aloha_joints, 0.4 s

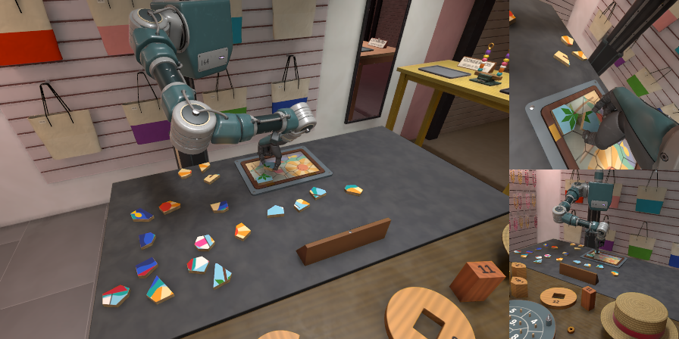R joints 59 22 -87 92 96 -94 -108, 352 6 53, -1 0 -100, -100 3 1, 25, tips 15 18 124, 15 71 126, 6 45 64, -10 42 58, -22 41 52. Torso joints 825. Base. Camera 807 -601 562, -53 62 -58, 77 64 -3
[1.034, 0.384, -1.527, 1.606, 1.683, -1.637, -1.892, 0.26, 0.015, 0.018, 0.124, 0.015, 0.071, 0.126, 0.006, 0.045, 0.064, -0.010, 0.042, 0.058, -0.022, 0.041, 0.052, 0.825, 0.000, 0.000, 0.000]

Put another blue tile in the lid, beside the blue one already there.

[1.003, 0.380, -1.539, 1.570, 1.655, -1.613, -1.927, 0.10, 0.015, 0.026, 0.123, 0.016, 0.064, 0.124, 0.006, 0.045, 0.064, -0.011, 0.042, 0.058, -0.021, 0.040, 0.052, 0.825, 0.000, 0.000, 0.000]
